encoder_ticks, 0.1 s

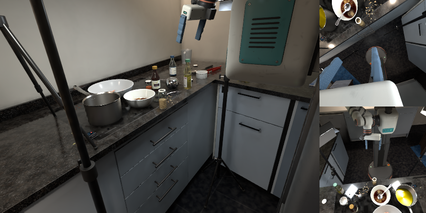R joints 10 137 123 -57 60 41, 355 -234 536, 33 -7 -94, -23 -97 0, 96. Torso joints 902. Camera -32 482 598, 59 -68 -42, -77 -63 -7
2158,3603,3446,1395,2732,2511,96,902

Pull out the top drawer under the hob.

2168,3609,3441,1409,2740,2500,96,877
